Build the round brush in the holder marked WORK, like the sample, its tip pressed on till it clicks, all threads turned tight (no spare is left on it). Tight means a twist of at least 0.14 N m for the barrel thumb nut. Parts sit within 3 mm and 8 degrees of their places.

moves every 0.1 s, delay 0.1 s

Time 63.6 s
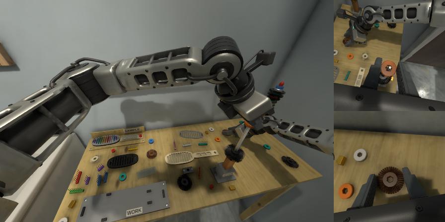C535 R586619367464574557585500553048e605547270 L560554308566574510515500401028e454528316

R500498500 L499544500
R500490500 L500545500
R500480499500499500500 L500541500
R499467493500497500500 L500530500
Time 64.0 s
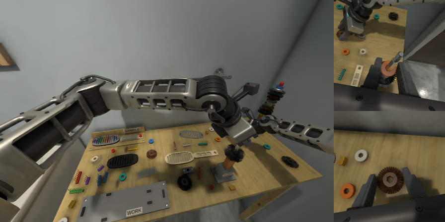C535 R586616366464574557585500553048e607544269 L560572308566574510515500401028e453539316

R497459485500494500500 L500519500
R495457476500489500500 L500509500
R494460469500485500500e519474477 L500503500500500500513e500500500
R493461465500484500500e518477475
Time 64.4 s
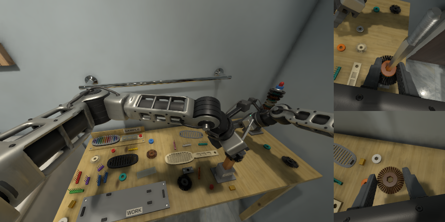C535 R584598359458574552577500563048e615532261 L560579308566574510515500401028e452542316

R492462463499483500500 L498499500500500500515
R492463463499483500500 L491497498
R492463463500483500500 L481495497
R492463463500483500500 L468493495
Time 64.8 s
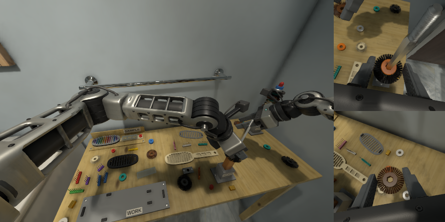C535 R581584345448574542562500578048e620526252 L558579308566574510515500401052e451541316

R492462463500483500500 L457494494500502501500
R492462462499482500500 L452501496500505502500
R492462462499482501500 L451509498500508503500
R492462463500483501500 L451514499499509503500
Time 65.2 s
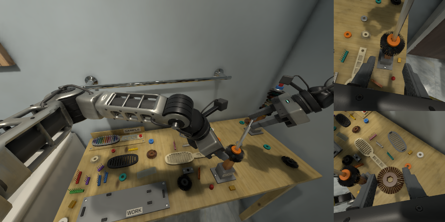C535 R578567328439575527540499592048e624522242 L541577306566575508512501401052e434541315

R493462463500483500500e502489486 L451515499499510504500e452499483
R491463466499484500500 L450515500500511504500e454497480
R488467470499486500500 L451515500500510504500
R485475481500490500500 L451516500500510504500
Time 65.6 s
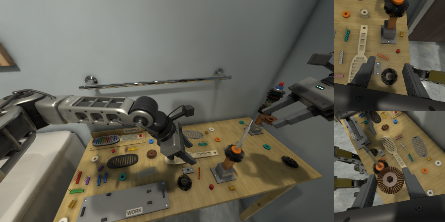C535 R574549311434575510514500599048e625517235 L516584306562579497495500400052e407541305

R485484492500495501500 L451516499500511504500
R490492498 L450516500500511503500
L451516500501510503500
L451515500501510504500
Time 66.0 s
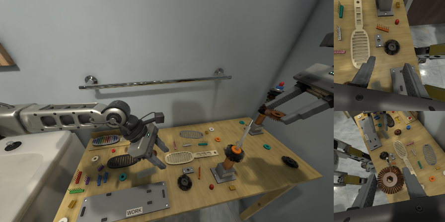C535 R569543307433574505508500600048e625516236 L497590306558581489481500402052e395541295

L451515499501511504500
L450516500501511504500
L451516500501510504500
L453518500502510503500
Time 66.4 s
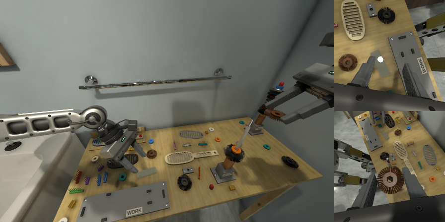C535 R569543307433574505508500600048e625516236 L474597306551584482466500406052e384540282

L457519499502509503500
L470519499501506502500
L485518500500504501500
L495511501500502501500
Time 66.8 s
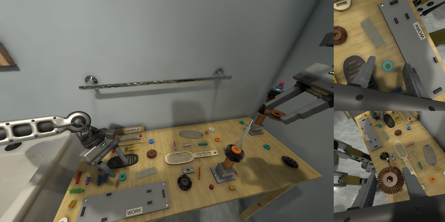C535 R569543307433574505508500600048e625516236 L457605306545586478455501411052e379539273

L499504500
L500500500
hold
hold
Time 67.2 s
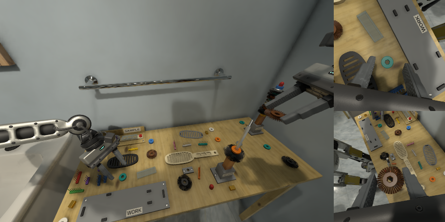C535 R569543307433574505508500600048e624516236 L455608306544587477453500412052e379539273

hold
R486500501 L502503499500502500486
R473499501500501500500 L503506499500506500500
R471499501 L504511498500509500500
R476500501500501500500 L505514496500511500500e508505514
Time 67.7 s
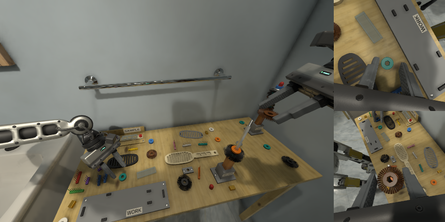C535 R561543307433574506508500600048e623515238 L456610306543587474448500415038e380541276

R486507501 L505515496500511500500e508504514
R495513501 L503515498500509500500
R500517500 L502514499
R501518500e501503499 L500512500
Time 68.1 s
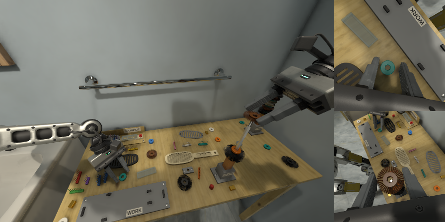C535 R556546308433574506509500600048e623515240 L458616304539587468437500423038e383543281

R500520500 L500508499
R500522500 L500503500500500500487
R501532500 L500500500
R501541500
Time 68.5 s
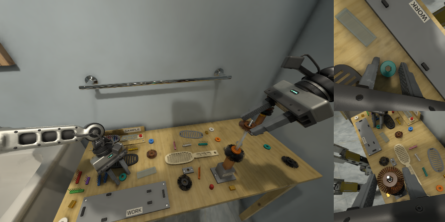C535 R556555308433574506509500600048e624517239 L458619304539587468436500423028e384544282

R500543500
R500539500e501509502 L500498500500500500495
R500529500 L500490500
R500518500 L502480500
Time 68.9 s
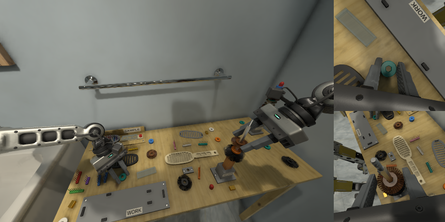C535 R556573308433574506509500600048e625523240 L458619304538587468436500423028e384544281

R500508500 L508469501
R501502500500500499514 L515462502500499500500
L526463504500498500500
R501499500500500500515 L535467505500498500500
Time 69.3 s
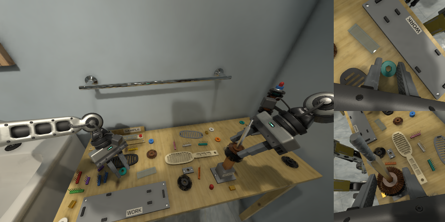C535 R556578308434575506509500600061e625524241 L463604305539587469437500422028e384541283

R508498499 L540469506500498500500
R517496499 L542470506500498500500e524495530
R527493499500501500500 L542471506500498500500e527493530
R532492502 L542471506500498499500e528491528
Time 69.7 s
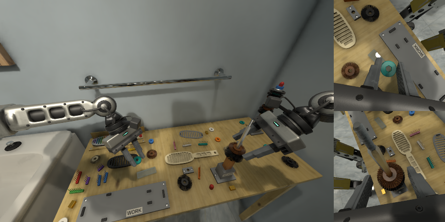C535 R560576307433574506509500600065e625524239 L478592307539587470439500421028e392539293

R527493511500503500500 L542470506500497499500
R520496520500505500500 L542471506500497500500
R513503527500507500500 L542471507500498500500
R508512530500509500500 L542471507500498499500
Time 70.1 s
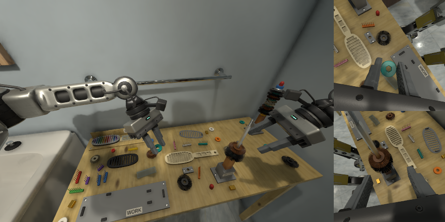C535 R572573313434574510515500599065e625525239 L499577310540587471442500418028e410533307

R506523531500511500500e494503518 L541471506500497499500
R505533529500512500500e494506517 L541470506500497499500
R505539526500513500500 L542470506500498500500
R505543523500512500500 L542471506500498500500
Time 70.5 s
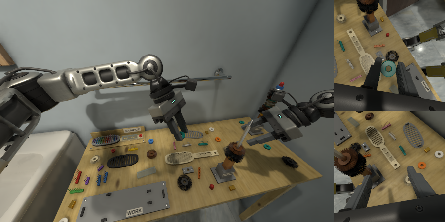C535 R575585326436574520531500595065e623528247 L518564312542587473445500416028e428527314

R504543520501511500500 L542471506501497499500
R504541516501510499500 L541471506
R503532510500506499500 L540471504500498500500
R501522505500503500500 L539473502500498500500
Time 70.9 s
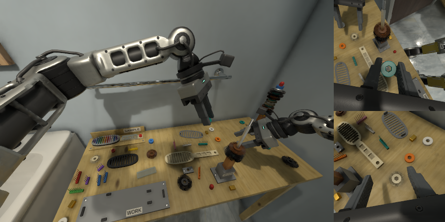C535 R577603334440575530545500589065e620536252 L536551315543587474448500415028e447519315

R500511502 L531479498
L520487494500499499500
L510494496
hold
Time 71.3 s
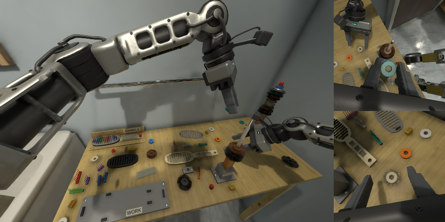C535 R577608335441574531547500588065e620537253 L548543313543587475450500414028e457515314

hold
hold
L511500493
R500501500500500500486 L523500487
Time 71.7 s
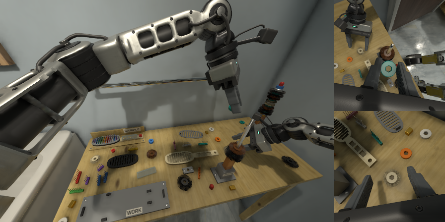C535 R577607335441574531547500588065e620537253 L551543312544586475450500414028e458515313

R498506501 L527500485
R495512502 L522500488
R493518503 L512506493
R494522503 L504512498e500500500
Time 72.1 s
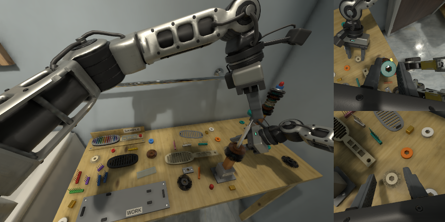C535 R575612336441574531547500588051e618540255 L559544307543587475450500414028e466515311

R496520502 L500516500e497503502
R499513500 L500517500e498508503
R500506500 L500519500
R500502500500500500487 L500521501
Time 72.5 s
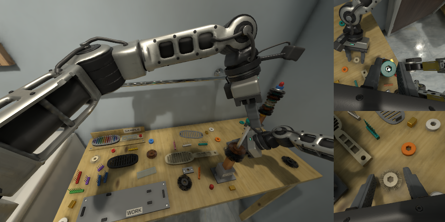C535 R574619336441574531547500588051e617544256 L560552307543586475450500414028e465518312

L500529501
L500538500
L500540500
R500499500 L499536500
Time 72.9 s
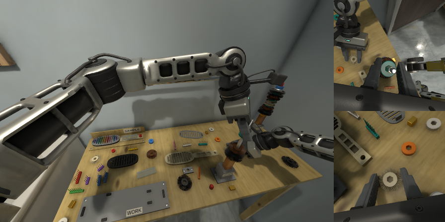C535 R574619336441574531547500588041e617544256 L560567307543586475450500414028e464525314

R500491500500500500496 L499527500
R500481499 L500517500
R500468496500499500500e507479492 L500508500
R500458492500497500500e509474488 L500502500500500500513
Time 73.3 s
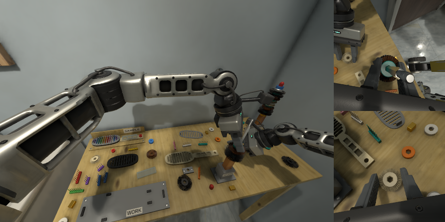C535 R574611336441574531546500589040e619539254 L560576307543586475450500414028e464530314

R500454486500496500500e510476483
R500455481499495500500e510479480 L499499501
R499455479500494500500e509480479 L492497505
R499456477500493500500e508484479 L483496509
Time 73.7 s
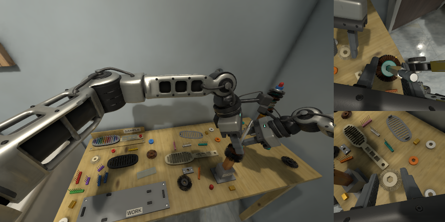C535 R574593330439574528541500591040e622531249 L559576307543586475450500414041e464530314

R499456477499493500500e507487479 L472493514
R499456477499493501500e505487482 L463495517
R499456477500493501500 L457505513499500499500
R499455477500493500500 L456515506498500497500
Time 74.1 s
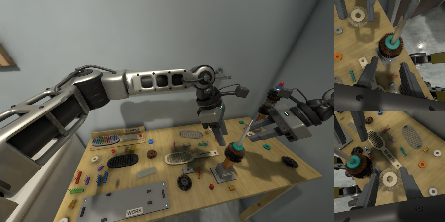C535 R574571318436574520530500595040e626523237 L543574314544586474450500413041e447530316

R499456477500493500500 L457521502498500496500
R499456478500493500500 L459522501498500496500
R497458480499494500500 L468518501498500498500
R493463483499495500500e499489495 L479512501499500499500
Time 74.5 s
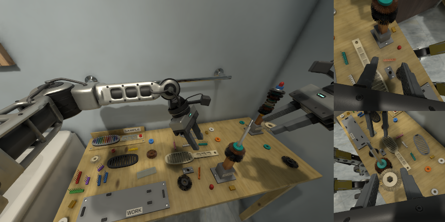C535 R573551308435575514521500598040e627520231 L526583315549583472450500413041e428538314

R489473490e498490499 L490506500
R487484497500498501500e497492504
R491493501 L500500500
R497498501
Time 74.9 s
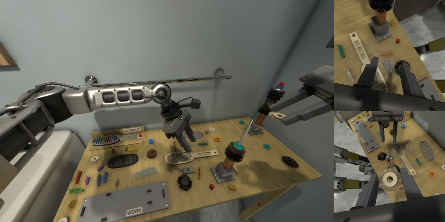C535 R568543306434574512517500598040e625516231 L523584315549582472450500413041e426539313

hold
hold
R487500502
R474500505
R471500505
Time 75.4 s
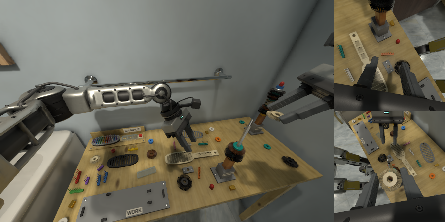C535 R564543306434574512517500598040e624515234 L523584315549582472450500413041e426539314

R476501504
R487506502500500500500
R496511501
R500515500
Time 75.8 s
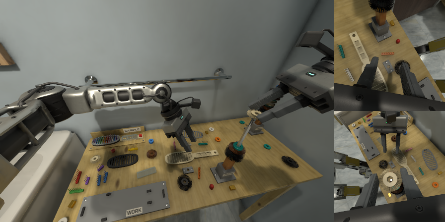C535 R556544308434574512517500598040e624514237 L523584315549582472450500413041e426539314

R500517500
R500518500
R500520500
R501527500e502506499
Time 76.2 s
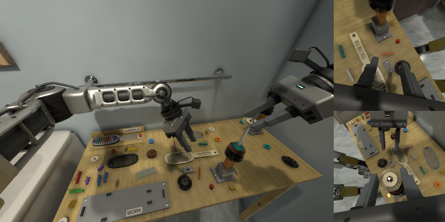C535 R556552308434574511517500598040e624517237 L523584315549582472450500413041e426539314

R501535500e502506499
R500537500e502509500
R500534500
R501525500
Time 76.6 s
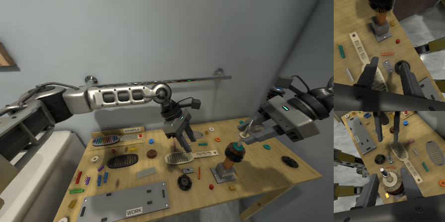C535 R556565308434574512517500598040e625520237 L523585315549582472450500413041e426539314

R500516500
R500507500
R500502499500500500513
hold
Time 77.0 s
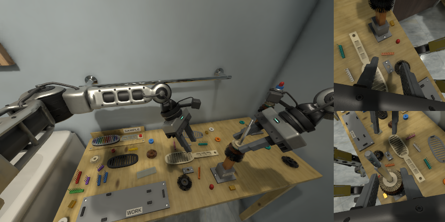C535 R556573308434574512517500598040e625522238 L523584315549582472450500413041e426539313

hold
hold
R502499500
R509497499
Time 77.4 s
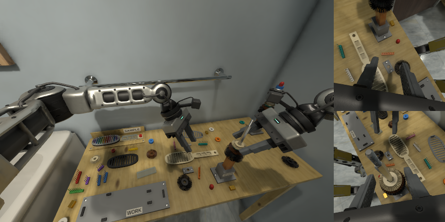C535 R556573308434574512517500598053e625523238 L523584315549582472450500413041e426539313

R519495498
R529494498
R535495500500502500497
R533502511500506499497
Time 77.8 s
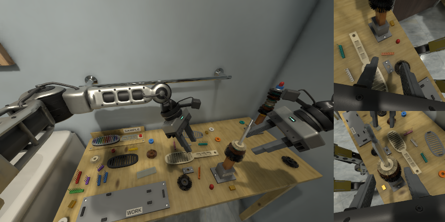C535 R568571307434574513519500598050e627524232 L523584315549582472450500413041e426539314

R527511524500509499500
R524518535500512500500e496499516
R523522540500515500500
R520522542500516500500
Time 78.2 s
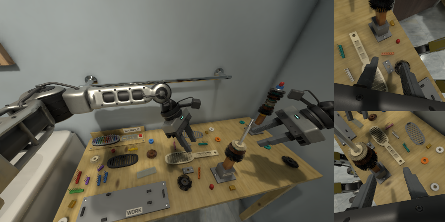C535 R579576318437574522533500594050e626524235 L523584315549582472450500413041e426538313

R514522543500516500500
R506522544500516500500
R499522543501516500500
R491522544501517499500
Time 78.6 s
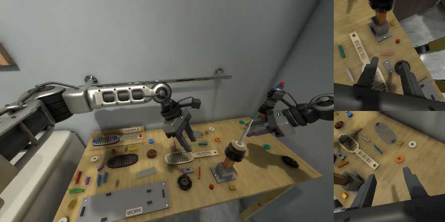C535 R584587340445574538557500582050e621528249 L523584315549582472450500413041e426538313

R484522544500517499500
R478521543500517500500e477501535
R475521542501516500500e473500535
R474521540501515500500
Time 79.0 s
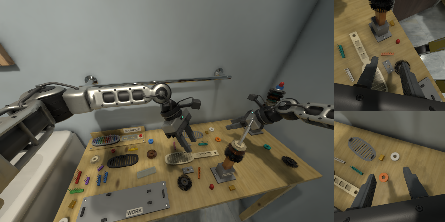C535 R575597359456574550575500566050e612530265 L523585315549582472450500413041e426539314

R476524536500514500500
R483522525500510500500
R490519513501505500500
R496511505501502500500
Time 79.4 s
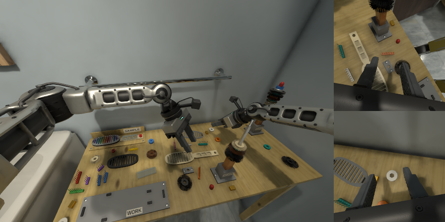C535 R568607370464574556584500554050e601534275 L523585315549582472450500413041e426539313

R499504501500501500500
hold
hold
R497506503500500500487 L504501506499497500524
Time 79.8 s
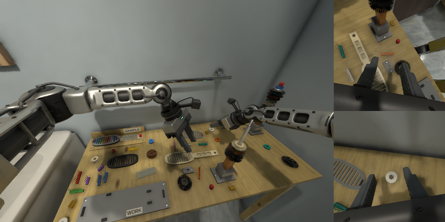C535 R568608370465574557585500553050e601535276 L523585315549582472450500413041e426539314

R495512506 L510503512499492500500
R495520506 L516506519500487500500
R496522505 L520507524501484500500
R498520503 L523507527501482500500
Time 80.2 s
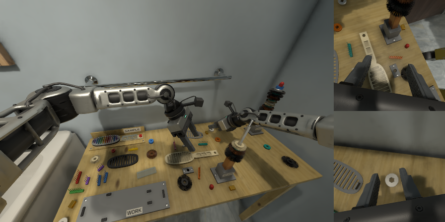C535 R566614372464575556585500553037e598539278 L528586321553582479463500407065e429539314

R499513502 L523506528500481500500e520496504
R500506500 L522507528500481501500e522494504
R500502500500500500487 L522507528501482501500
L519506525501482500500
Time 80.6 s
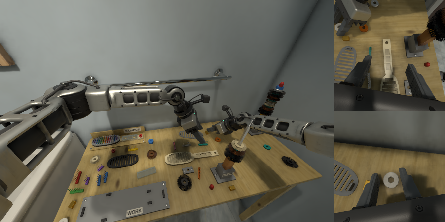C535 R566619373464574557585500553037e595544279 L539590334556583494491500400065e438537316

L514505522500482500500
L509505519500483500500
R500498500 L505505516500484500500
R500489499500500500495 L500505513500483500500
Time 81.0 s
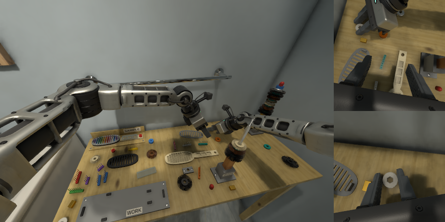C535 R566619373464574556585500553028e595544279 L545592344555583511520499402065e446536316

R500478498 L494504511500483501500
R501466491500497500500 L490504507500483500500
R502457483500493500500 L485504505500483500500
R504456472500489500500 L480503501500483501500
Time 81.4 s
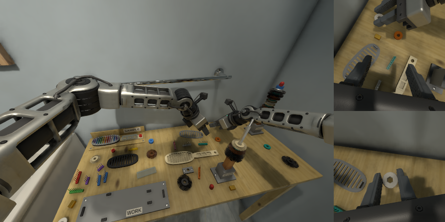C535 R566604369462574555582499557028e602533275 L540594347550583525545500411065e445534316

R504460464499486500500 L475503499500482501500
R504463460499484501500e527480470 L470503496500482500500
R504463459500484501500 L466502495499481500500
R504463459500484500500 L465503494499481501500
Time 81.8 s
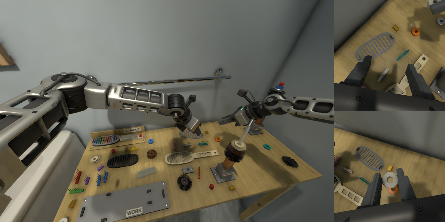C535 R568590355452574547570500572028e611526265 L529595346542583536565500424065e439532316

R504463459500484500500 L465504493499481501500
R504463459499484500500 L464503493499481500500
R505463458499483500500e509495485 L464503493499482500500e481497495
R505463458500483500500e511492472 L464503493500482501500e483496496
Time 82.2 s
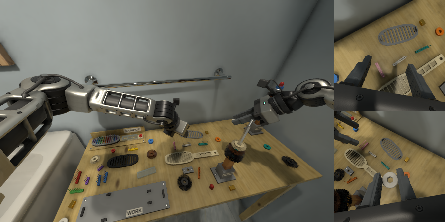C535 R570573337443575534551500586028e620520251 L513596344530584545584500446065e429532314

R505462458500484501500 L464502493500481501500e484500495
R505462458499484501500e505492486 L464502493499481500500e483501494
R504464459499484500500e506498478 L464504493499481500500
R502465462500485500500 L464504493499481500500
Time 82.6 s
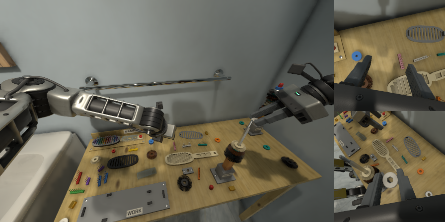C535 R572555316436574517526500597028e625517236 L495598340513585552597500475065e418532311

R499466467500487500500 L465502493499482500500
R493475479500491500500 L464503493499482501500
R488484492 L464503493499481501500
R491492498499498500500 L464503493499481500500e483500491
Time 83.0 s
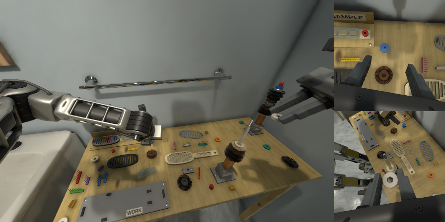C535 R569544307434575509513500599028e625515233 L479599337498585552600500504065e410534308

L464503492500482500500e484499490
R500500500500500501500 L464502492500482500500
L464502492499481500500
L464503492499481500500
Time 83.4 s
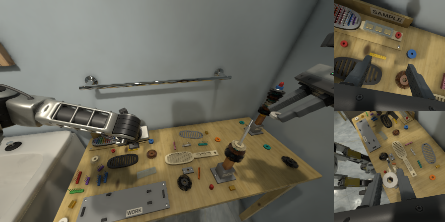C535 R568543306433574508512500599028e625515234 L463600334484585549595499532065e402534302

L464503492499482500500
L464503492499482501500
L465503492499482500500
L465503492500481500500
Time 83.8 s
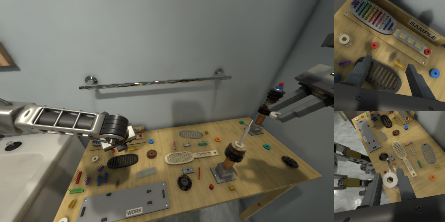C535 R568543306433574508512500599028e625515233 L447601331471586542582500557065e394536296

L464502492500481500500e483497483
L464502492499482500500
L465503492499482500500
L466505491500482500500
